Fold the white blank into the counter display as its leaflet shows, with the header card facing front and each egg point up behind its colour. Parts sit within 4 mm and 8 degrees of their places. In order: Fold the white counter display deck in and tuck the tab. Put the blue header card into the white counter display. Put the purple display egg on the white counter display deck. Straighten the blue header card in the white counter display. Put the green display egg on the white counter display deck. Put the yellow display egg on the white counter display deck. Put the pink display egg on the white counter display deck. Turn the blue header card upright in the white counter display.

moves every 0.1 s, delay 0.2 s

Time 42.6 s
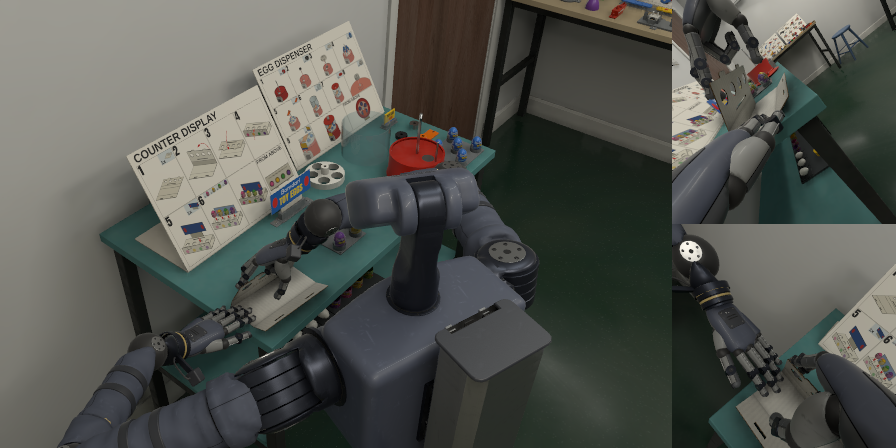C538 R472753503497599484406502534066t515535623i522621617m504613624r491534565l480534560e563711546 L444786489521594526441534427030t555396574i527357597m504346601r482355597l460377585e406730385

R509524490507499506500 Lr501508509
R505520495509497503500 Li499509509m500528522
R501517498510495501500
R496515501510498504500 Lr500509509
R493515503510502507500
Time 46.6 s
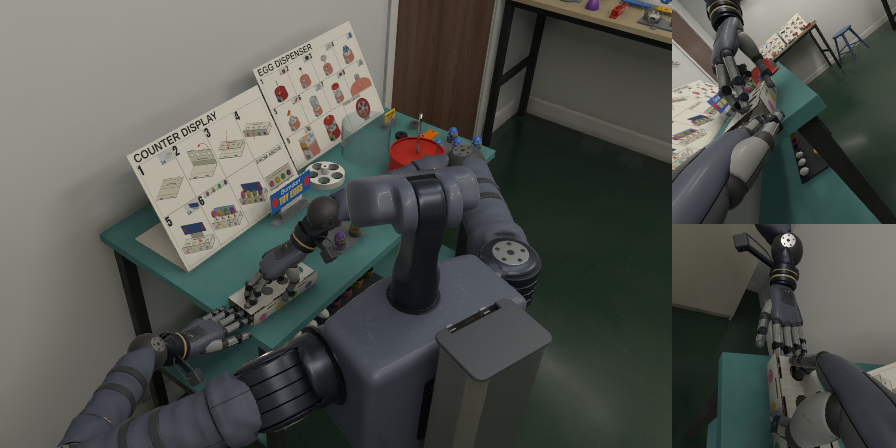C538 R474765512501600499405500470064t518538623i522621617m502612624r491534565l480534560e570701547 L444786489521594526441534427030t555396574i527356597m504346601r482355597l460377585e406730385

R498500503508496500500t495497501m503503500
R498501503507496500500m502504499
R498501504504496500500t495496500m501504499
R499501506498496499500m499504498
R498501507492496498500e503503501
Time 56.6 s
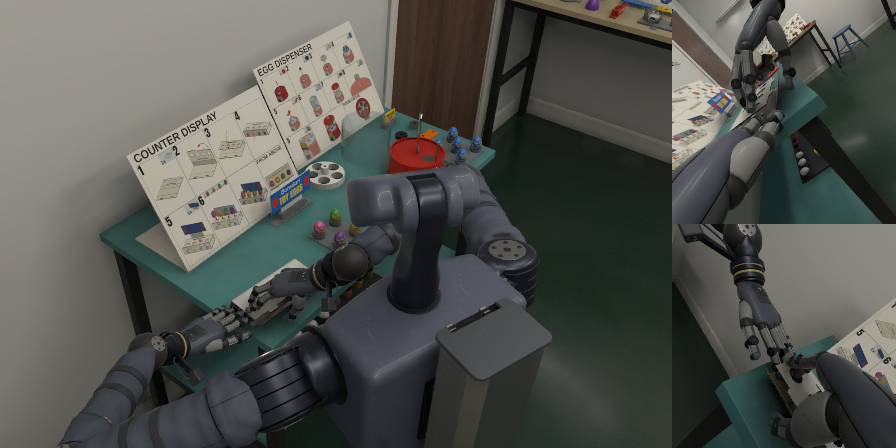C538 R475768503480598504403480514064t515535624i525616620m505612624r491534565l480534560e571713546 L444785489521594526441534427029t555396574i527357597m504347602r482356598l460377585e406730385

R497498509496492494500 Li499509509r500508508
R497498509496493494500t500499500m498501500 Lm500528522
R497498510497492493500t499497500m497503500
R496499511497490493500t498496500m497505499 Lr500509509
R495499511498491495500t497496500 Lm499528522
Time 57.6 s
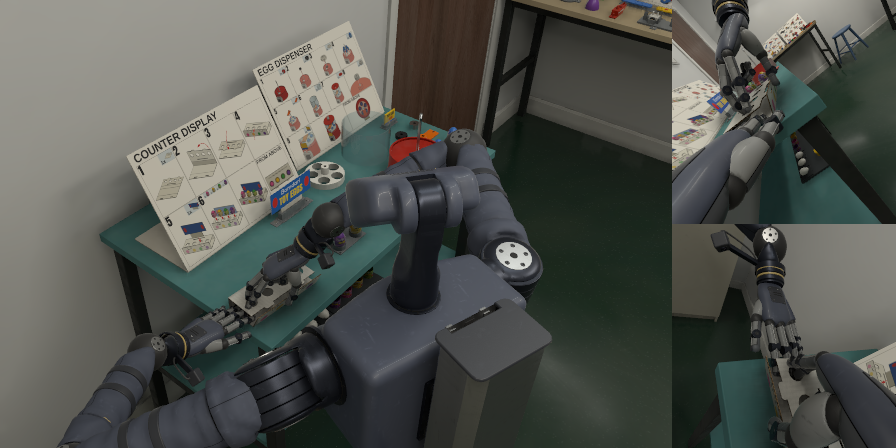C538 R474765510499600492401498486068t515531624i524617619m503612625r491534565l480534560e568692546 L444786489521594526441534427030t555396574i526357597m504346601r482355597l460377585e406730385

Rt497502500m501501501
Rt495502499m501500501 Li500509510r501509509
R496500503 L497521494i500508509r500508509
R495499504m500501500 Lr500508508
R495499507499497499500m498503499 Li499509509r500508508
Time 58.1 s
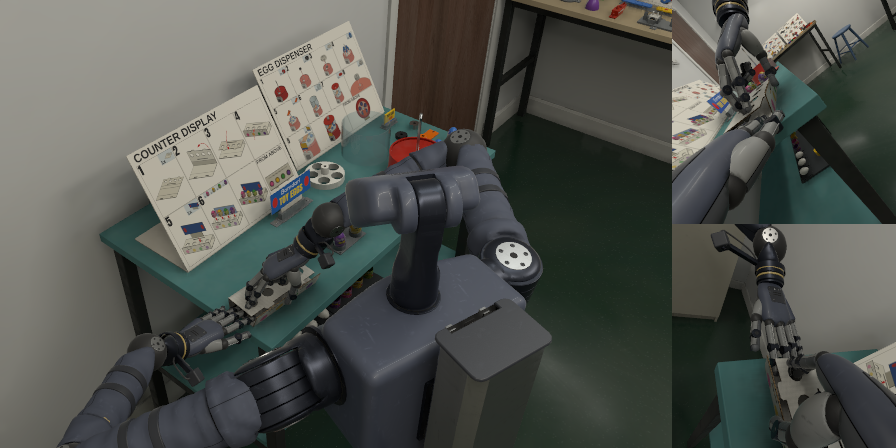C538 R474765510499600492401497486067t514532624i525617619m505612625r491534565l480534560e568692546 L444786489521594526441534427030t555396574i527356597m504346601r482355598l460377585e406730385

R495500509499493499500t499502499m497505498 Li499510510m500528523
R496501509500492499500 Li499509509
R497501507500493499500 Li500508508r500509509
R497501506t499500500m500504499e499501500
R497502504500499500500m500504499e500498500 Li500509508
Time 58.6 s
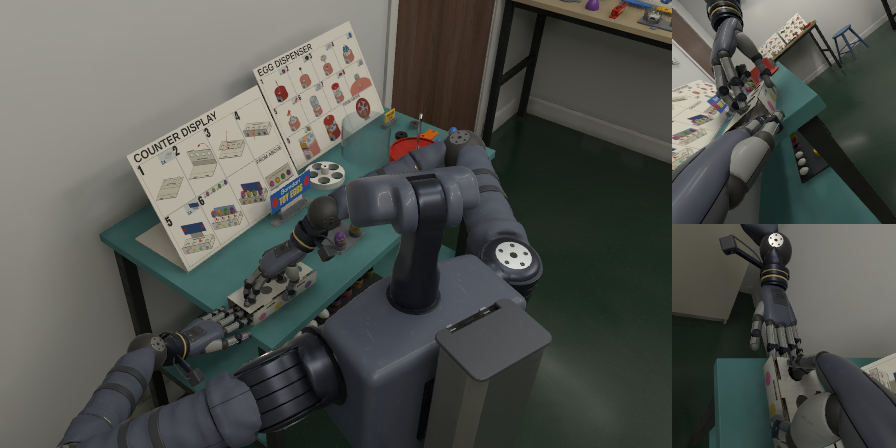C538 R473764512500600492403498476065t514534623i524617619m504611625r491534565l480534560e568692546 L444786489521594526441534426030t555396574i527356597m504346601r482355597l460377585e406730385

Ri501498501m500504499 Li499509509
Rt496499500i501499501m499505499 Li499510509
Rt495499500 L497521494m500529523
R498501504501496499500t494499499
R498502505502493499500 Li499510510
R498502504503493499500 Li499511510
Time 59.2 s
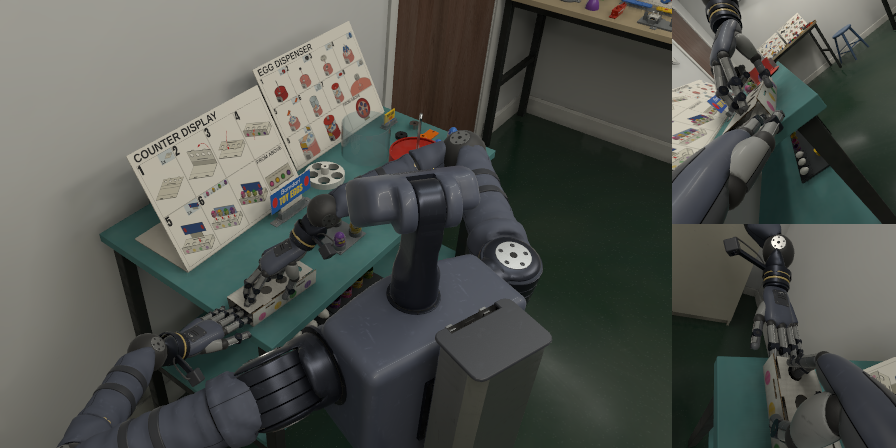C538 R473764513500600491403498474066t515534623i525618619m504612625r491534565l480534560e568692546 L444786489521594526441534426030t555396574i527357596m504346601r482355597l460377585e406730385

R499502503505494499500t497499500m501499500 Lm499529522
R499502503507495500500t496499500 Li499511511r500509509
R500502502508495500500t495499500
R500503502508495499500t493499499m500499500
R499503502508496499500i502496502 Li500510510m500528522
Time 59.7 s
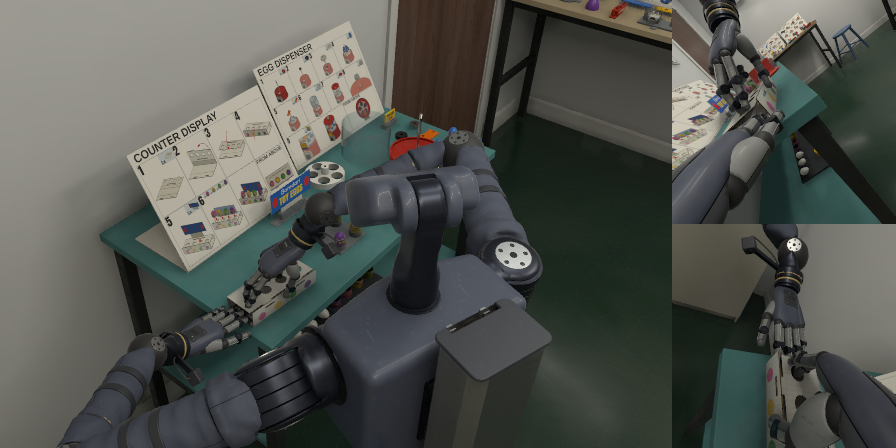C538 R473764514500600499407499464068t517533623i524619618m504614624r491534565l480534560e567692546 L444786489521594526441534426030t555396574i527357597m504346601r482355598l460377585e406730385

R499503502507496499500e494490498
R500503503504495499500t498499500 Li500509510r501509508
R500503504498495499500
R499503505491496498500
R499502504490500498500t497499500 Li500508509r501510509
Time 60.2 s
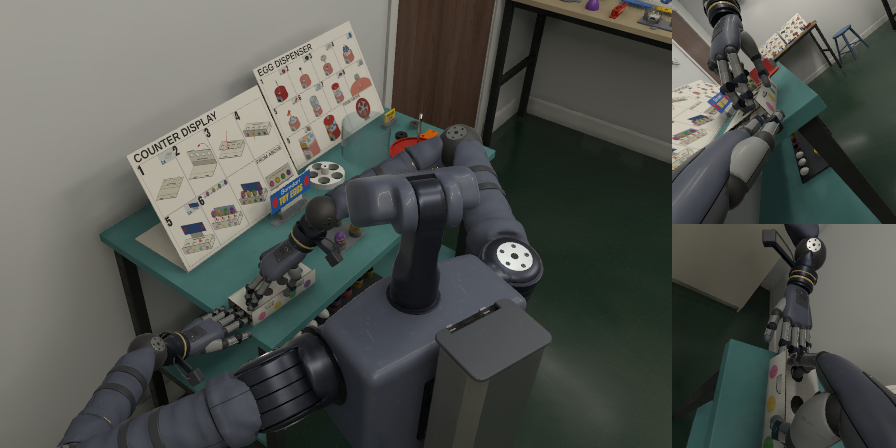C538 R474764514499599510410503457068t515533622i524619618m504613624r491534565l480534560e566689546 L444786489521594526441534427030t555396574i527357597m504346601r482355598l460377585e406730385

R498502502491506498500t496498500i501499501 Li500509509r500508509
R497502500492509499500i500499500
R497501499493509499500t496499500
R498501500495506499500 Li499509508
R498501501498502500500t501500500
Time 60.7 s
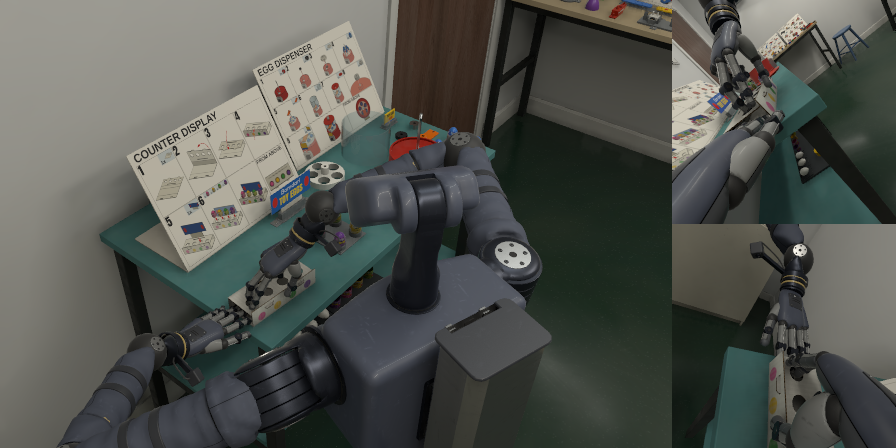C538 R474764513500600495408498462067t513532622i526616620m504613624r491534565l480534560e569694547 L444786489521594526441534427030t555396574i527356597m505346601r483355598l460377585e406730385

Rt504500500
Rt504496502i499490504m502492501r499504500l499504499 Li499509509
R498494501i498474506m502483501r499506501l499505499 Li499510509
R499483501t501496502i498474505m502483501 L497519494
R499474501i499481502m500488500r500503501 L497518494
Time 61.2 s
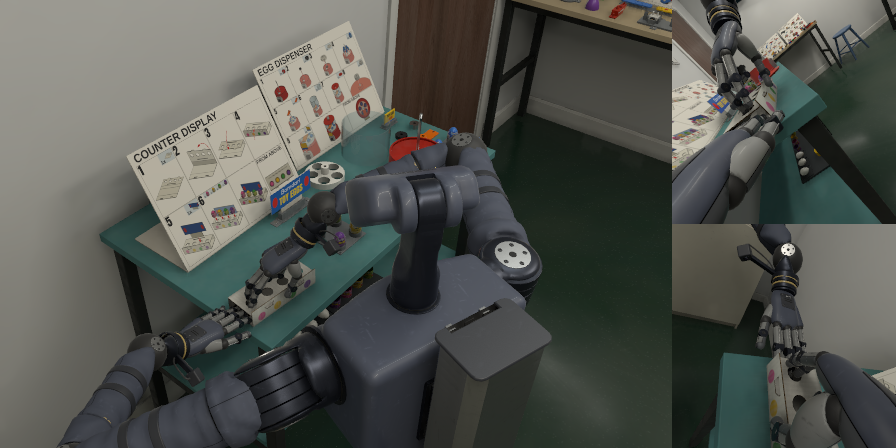C538 R474764513500600491406497466064t515530623i525610622m505608625r490536565l479537560e569694547 L444786489521594526441534427030t555396574i527357597m505346601r483355598l460377585e406730385

R499470501i500487500m500488500 L497517494i499511510m499527522r500509508
R500471510500504499500i500488500m500488500e507483498 L497516494
R501476524500509499500i500488500m500488500e512484498 L497516494i499510510r500508507
R500482538501513499500i500488500m500488500e513488498 L497516494
R499487547501515499500i500489500m500488500e510491498 L497515494r500506506
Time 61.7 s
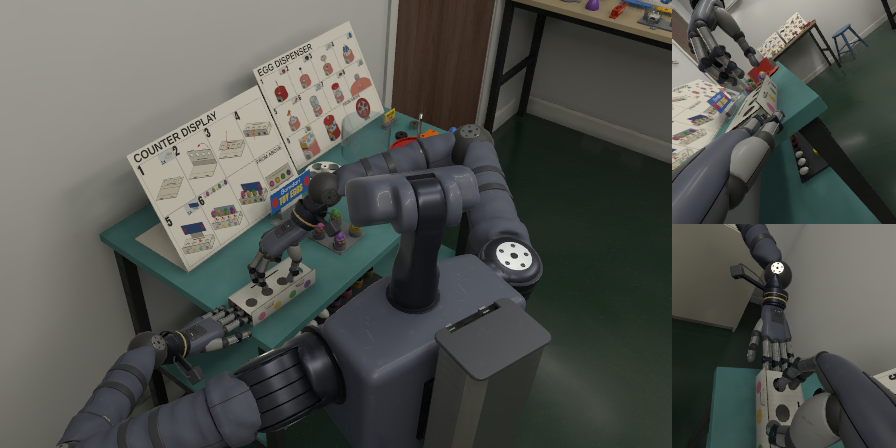C538 R474750514500600491405497469042t515527624i524581625m506587625r490540566l479539559e572688546 L444785489521594525441533426028t555396574i527358598m504347603r482357599l460377585e406729386

R499492551501516499500i500495500m500488500 L497514495i499508508m500525520
R499495552501516499500t500499500i500499500m500499500 L497514495i500507507m500524519
R499496552501516498500t500507498i500497499m500499499r500500499l500500499 L498513495i500506506r501505505
R499497552502516498500t499500500i500498500m500496500r499500500l500499500e499495499 L498513495i500505505r501504504
R498498551502515499500t500505499i500497500m500494499r500500499l500500499e496495499 L497512495i500504504m500523518
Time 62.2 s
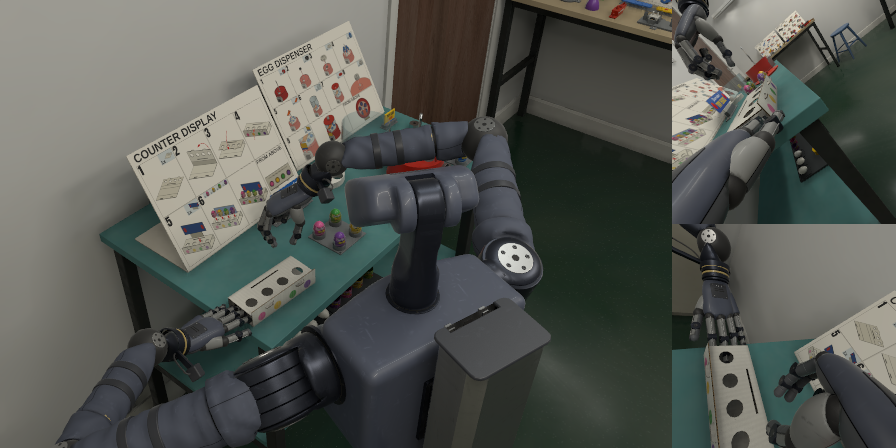C538 R475743541499600493400499499028t515527624i524568625m506572625r490540566l479539559e578684545 L444784489520595524441531426027t555396574i526359600m504348604r482358600l460377585e405729386

R498499551502515499500t501511497i499494499m500492498r500500497l500500498e493499500 L498511495i500503504r501503503
R499501552502516499500t500498501i500501500m500498500r500500501l500500501e492500500 L498510496i500503503m500522517
R499502552502516499500r500500501l500500501e488500500 L498509496i500504504r501502503
R499502552502516499500 L498509496i500502501m500521516r500502502
R498504551502516499500 L498508496i500501501m500519515
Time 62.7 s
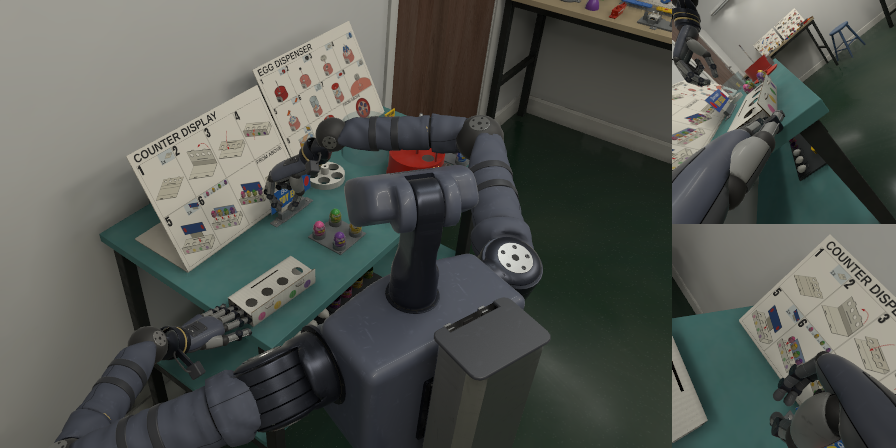C538 R475742567499600496403501525013t516536622i523563625m506565624r490540564l479539558e575683545 L444784489520595523440530425027t555396574i527359601m504349605r482358600l460377585e405728386

R498505547502515499500 L499507496i500502502r500501501
R499507541502513499500 L499507496i500500501m500518514
R500508532502513499500 L498506497m500517513r501500500
R500508522502513500500e487500499 L499505497i500498498m501516513r501499499
R499506512501509500500e492497498 L499505497r501498498
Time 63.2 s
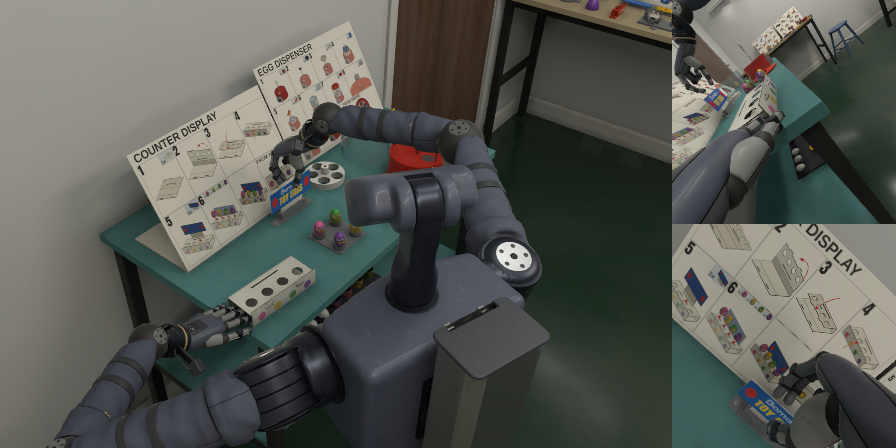C538 R475743593500600498414501551023t515528625i523567625m506566625r490540566l478539559e566686545 L444783489519596521440528425026t555396574i526360601m504350605r482358601l460377585e405728386

R499502504 Li500498497m501514512r500497497
Li500500499m501513511
Lm501513511
Li500497495
Li501496494m501513511
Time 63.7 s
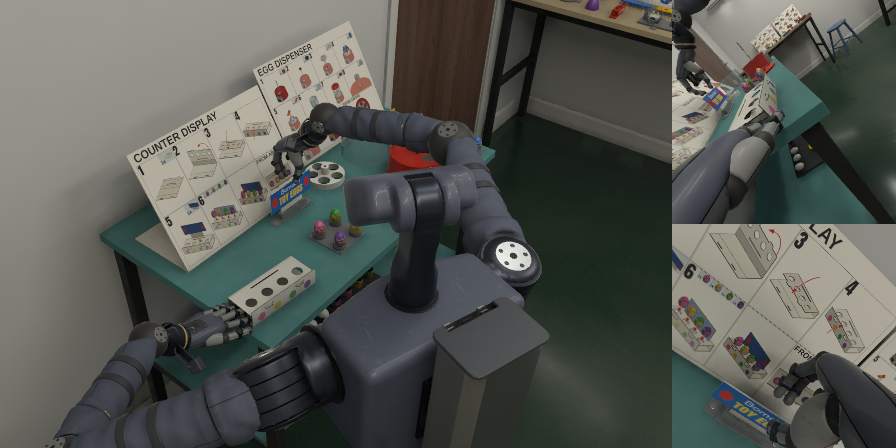C538 R475746599500600499422501562023t515528625i523567625m506566625r490540566l478539559e562686545 L444783489519596520440527425026t555396574i526360602m504350605r483355598l460377585e405727387

Li501496494m501512511
R500500499 Li500500499m501512510
Li500498497m501511510
R500500499 Lm501510510
Li500496495
Lm502509509
R500503501t500506500i500496500m500495500 Li500497495m502510509
